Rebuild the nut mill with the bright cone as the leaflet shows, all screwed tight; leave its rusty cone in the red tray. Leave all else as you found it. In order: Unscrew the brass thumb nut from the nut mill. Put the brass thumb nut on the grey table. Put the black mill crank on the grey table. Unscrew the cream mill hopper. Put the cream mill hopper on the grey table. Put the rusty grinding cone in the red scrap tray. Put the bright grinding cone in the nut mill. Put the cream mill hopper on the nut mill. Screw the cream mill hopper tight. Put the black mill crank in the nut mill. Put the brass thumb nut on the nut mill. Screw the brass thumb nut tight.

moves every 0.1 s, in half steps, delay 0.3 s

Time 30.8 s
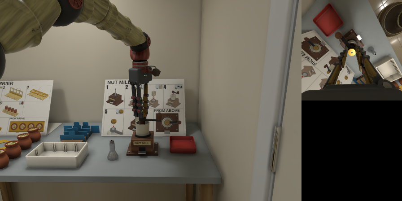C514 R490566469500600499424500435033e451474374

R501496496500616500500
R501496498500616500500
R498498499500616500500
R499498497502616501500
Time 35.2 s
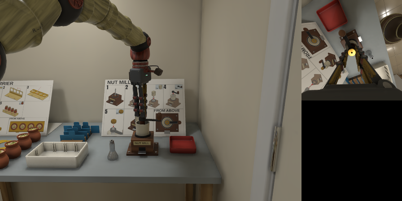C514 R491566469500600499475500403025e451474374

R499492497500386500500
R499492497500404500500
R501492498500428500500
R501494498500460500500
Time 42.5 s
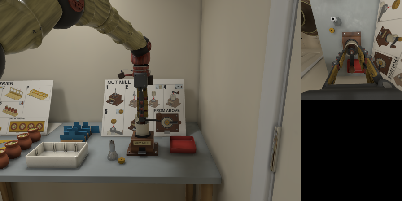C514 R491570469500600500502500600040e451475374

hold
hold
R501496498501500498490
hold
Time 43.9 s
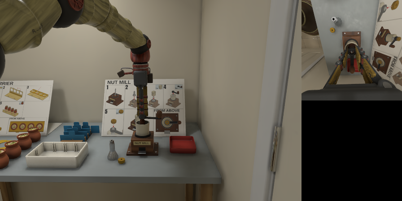C514 R491567469500600500502500600027e451475374

R545534431499506502500
R553556422500506500500
R554576418498506499500
R552582421498504499500
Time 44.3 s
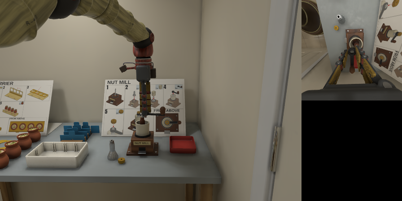C514 R495563462500600500504500600027e452471369

R547588428498504499500
R542592436
R531588449
R521580464501502498500
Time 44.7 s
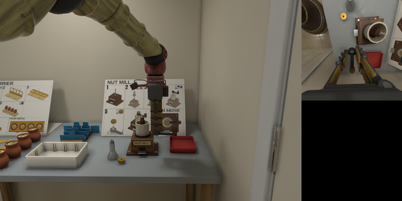C514 R507582444500600499508501600027e458470362

R511560479
R504538491
R499514497
R497502498
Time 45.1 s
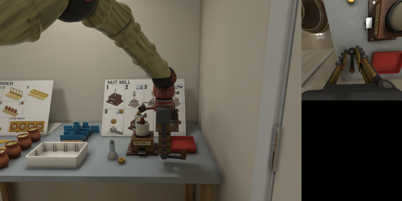C514 R512598437500600499509501600027e462473362

hold
hold
hold
hold
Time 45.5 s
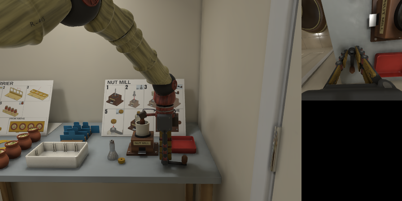C514 R512602436500600499509500600027e463475363

R497496501
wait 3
R499504497
R498510499
R498512499
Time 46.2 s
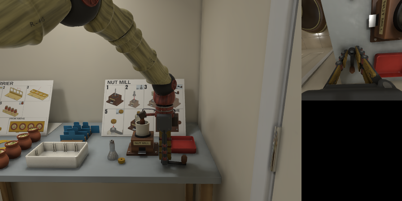C514 R512602437500600499509501600027e463475363

R498508499
hold
hold
hold
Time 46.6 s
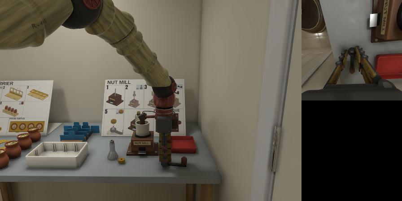C514 R512604437501600499509501600027e463477364

R499500497500500500516
hold
hold
hold
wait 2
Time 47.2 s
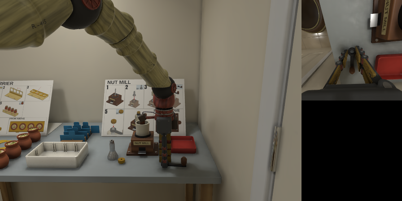C514 R512605437501600499509500600028e463477364

hold
hold
R498482499
R497468501500502500533
R491444511500518500500
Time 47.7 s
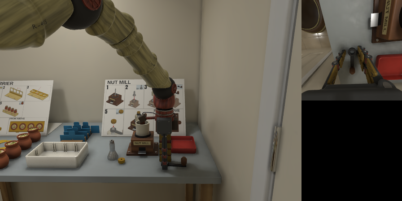C514 R512605436501600499509501600043e463477364

R483430522500538500500
R472418539500564500500
R464418551500588500500
R457420558502600501500
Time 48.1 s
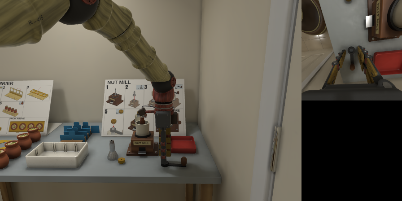C514 R511597438500600499518500598043e462474363

R455424561502602501500
R453430565502600501500
R452434569502598501500
R453444567502590501500
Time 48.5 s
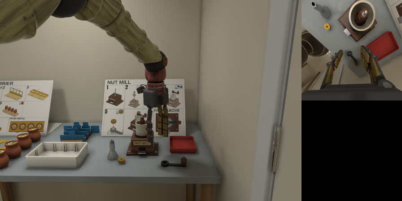C514 R503580450500600500578500563073e456471365

R456458560502578501500
R466486545502550501500
R478514531502526501500
R488542514
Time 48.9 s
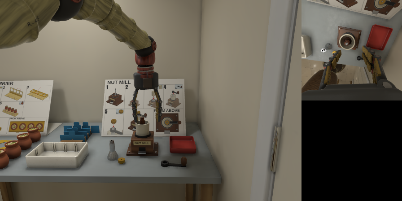C514 R495569463500600500599500510076e453472369

R497554505
R499546497
R501528496500500500472
R501510496
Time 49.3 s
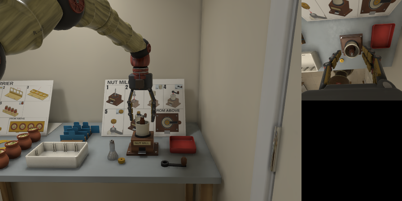C514 R490574469500600500600500492076e451476375

hold
hold
hold
hold
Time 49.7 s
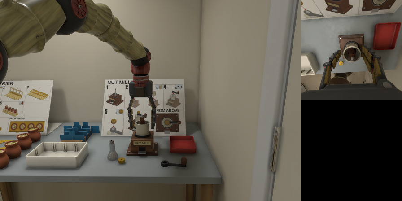C514 R490580469500600500600500492072e452478376

hold
hold
hold
hold
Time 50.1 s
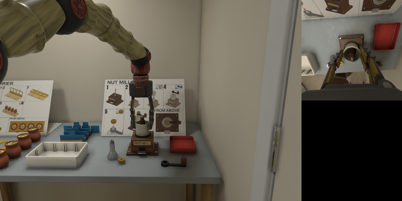C514 R490580469500600500600500492057e452478376

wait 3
R501496496
hold
hold
R501496496500490500500
R501496496500476500500
R501496496500456500500
R501496496500438500500
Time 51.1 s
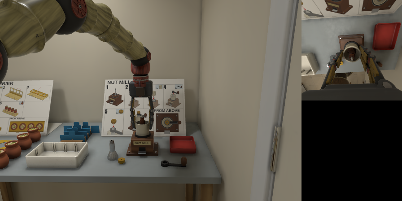C514 R490580469500600500600500493057e452478376

R502496497500414500500
R502496497500396500500
R502496497500390500500
R502496497500388500500
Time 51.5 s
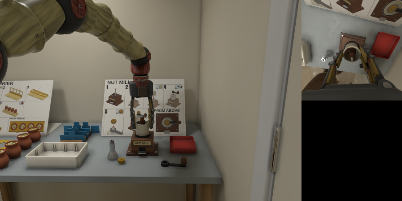C514 R490580469500600500596500526057e452478376

R502496497500388500500
R504496498500388500500
R503496499500388500500
R503496499500388500500
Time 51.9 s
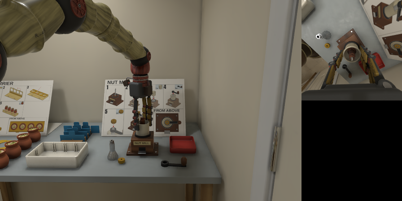C514 R490580469500600500550500587057e452478376

R503496499500388500500
R503496499500388500500
R503496499500388500500
R502496501501388498500
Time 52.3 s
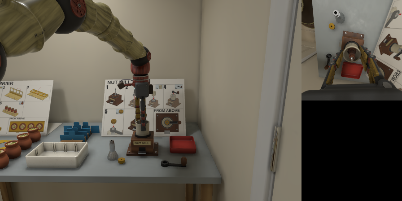C514 R490579469500600500473500596057e452478376

R502496501501388498500
R502496501501388498500
R502496501500388500500
R502496501499388497500
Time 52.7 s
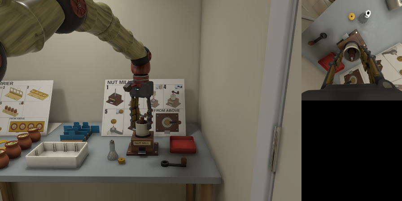C514 R490579468500600500408500540057e452478376

R499496502501388498500
R499496502501388498500
R499496502501388498500
R499496502501388498500
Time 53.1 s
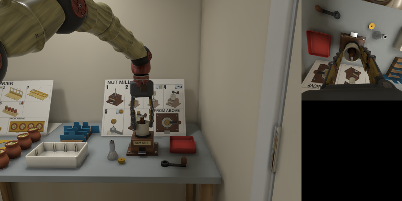C514 R491579469500600500407500463057e452478376

R498496499501388498500
R498496499501388498500
R498496499501388498500
R498496499501388498500
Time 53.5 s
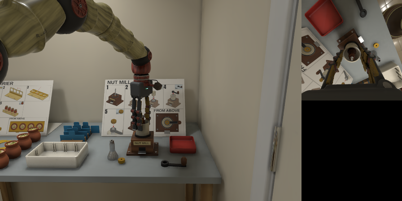C514 R491579469500600500452499412057e452478376

R498496499500390500500
R498496499500392500500
R499496497500410500500
R499496497500432500510
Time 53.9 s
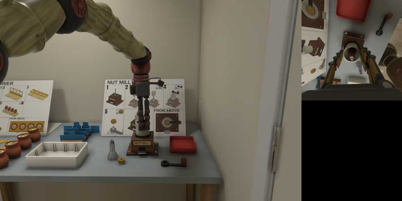C514 R491579469500600500530500405057e452478376

R499496497500462500500
hold
R499496497500498500500
hold
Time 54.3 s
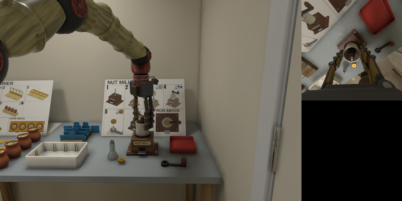C514 R491579469500600500579500438057e452478376

hold
hold
hold
R501498496500524500500
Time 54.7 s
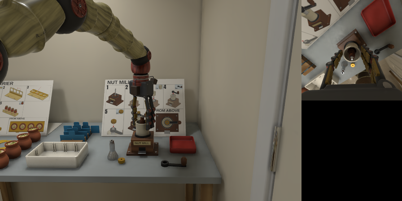C514 R491579469500600500579500439067e452478376

R501498496500552500500
R501498498500580500500
R501496498503598499500
R501498498503608499500
R501496496500610500500
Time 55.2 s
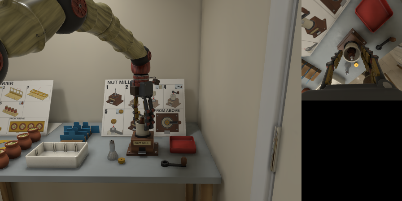C514 R491579469500600499563500422067e452478376

R499496497499610502500
R499496497500610500500
R499498497500610500500
R499496497500610500500
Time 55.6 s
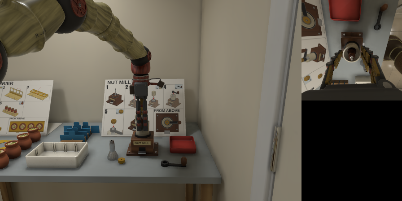C514 R491579469500600500491500400067e452478376

R501496498502610501500
R501496498502610501500
R501498496500610500500
R501496496500608500500
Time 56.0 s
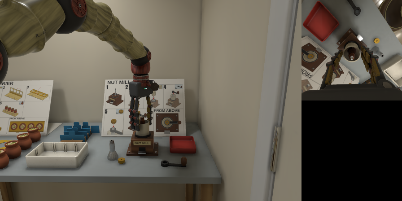C514 R491579469500600500423500436067e452478376

R499496497500608500500
R501496498500610500500
R499498497500610500500
R499498497502610501500
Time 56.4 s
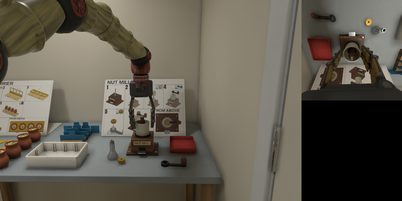C514 R491579469500600500402500519067e452478376

R499496497502610501500
R502496497502608501500
R501496498500590500500
R499496497500568500500
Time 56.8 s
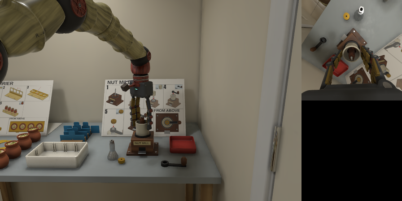C514 R491579469500600500436500577067e452478376

R499496497500538500500
hold
hold
R499496497502498501483
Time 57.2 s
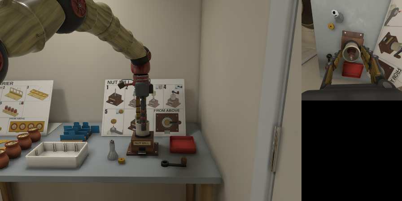C514 R491579469500600500490500600067e452478376

Re503518509
R499496497500500500500
hold
hold
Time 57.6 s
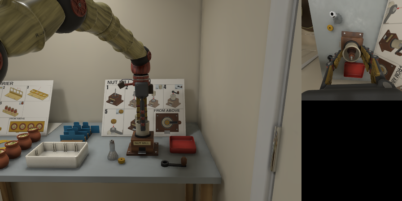C514 R491579469500600500492500600067e452478376

R501498498
hold
hold
R501498498500496500490
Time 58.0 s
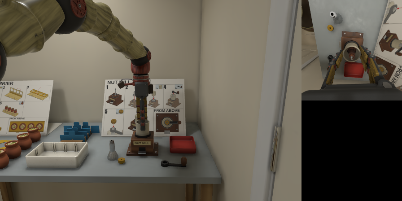C514 R491579469500600500492500600057e452478376

R501498498500476500500
R501498498500450500500
R501498498500422500500
R501498498500402500500
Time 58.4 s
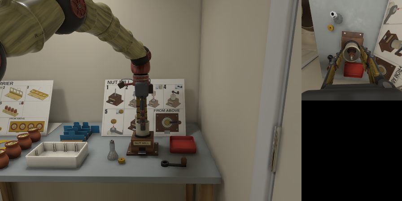C514 R491579469500600500490500599057e452478376

R501498498500392500500
R501498498500388500500
R501498498500388500500
R501498498500388500500
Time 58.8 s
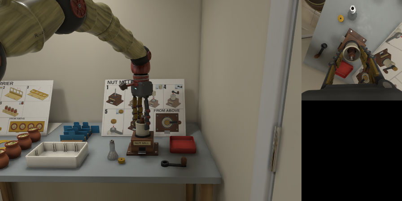C514 R491579469500600500437500578057e452478376

R501498498500388500500
R501498498500388500500
R501498498501390498500
R501498498501390498500
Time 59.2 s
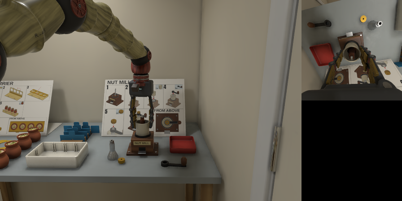C514 R491579469500600500400500500057e452478376

R501498498501388498500
R501498498499388497500
R501498498499390497500
R501498498501390498500
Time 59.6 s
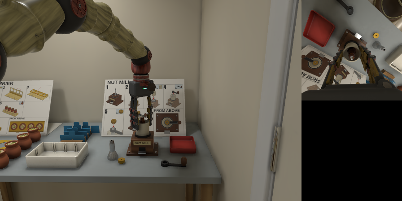C514 R490579469499600500423499436057e452478376

R501498498501388498500
R501498498501388498500
R501496498500390500500
R501494498500394500500
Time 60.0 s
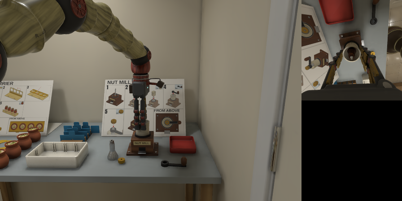C514 R490579469500600499491499400057e452478376

R503494499500410500500
R501492498500432500500
R501492498500462500500
hold
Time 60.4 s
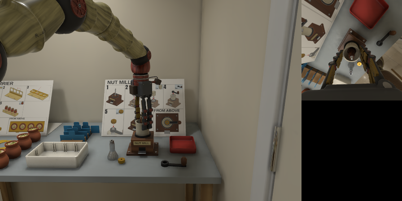C514 R491579469500600499568500427057e452478376

R499492497503498499500
hold
hold
R501482498
